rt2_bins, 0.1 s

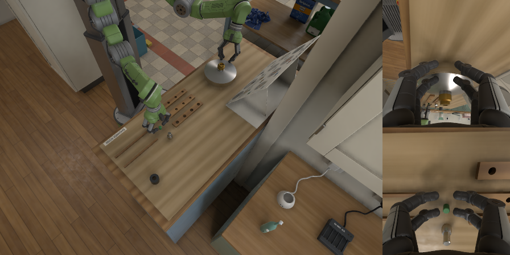R 402 -420 899, 0 0 -100, 33 94 0, 24, tips 18 -20 131, 18 20 131, -18 20 130, -18 -20 130. L 557 90 930, 0 -43 -90, 100 0 0, 30, tips 18 23 146, 18 -23 147, -18 -23 147, -18 23 147. Base. Camera 747 -858 1835, -18 46 -87, 92 40 2

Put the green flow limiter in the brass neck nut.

0 128 128 128 128 128 128 220 128 129 128 128 127 128 128 127 128 128 129 128 128 128 128 128 128 128 193 128 128 128 128 128 128 128 128 128 128 128 128 128 128 128
